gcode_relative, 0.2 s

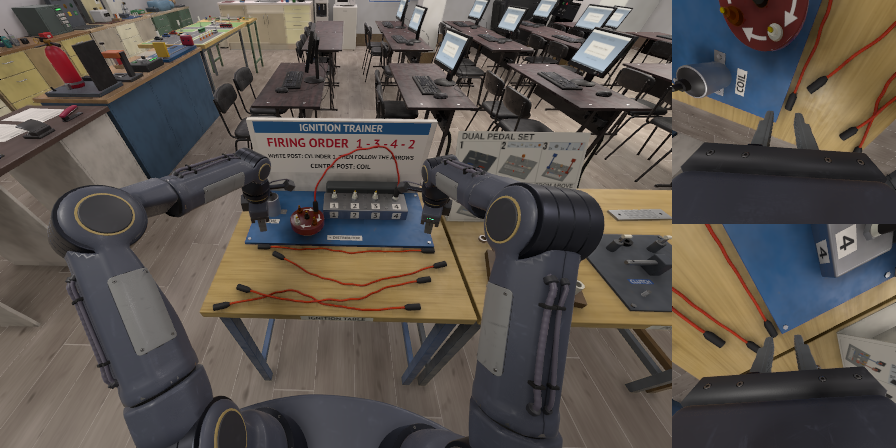R 627 -231 914, 18 -16 -97, 94 -27 21, 29. L 588 276 919, 13 12 -98, -94 -29 -16, 29. Base. Head 5 45. Camera 55 7 1469, 70 6 -71, 8 -100 0

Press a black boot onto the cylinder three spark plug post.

T1 G91 G1 X-8.7 Y-5.0 Z-14.4 A-5.8 B3.7 C3.8 S29.1
T2 G91 G1 X-1.6 Y3.3 Z-17.9 A6.0 B3.5 C-2.7 S29.2
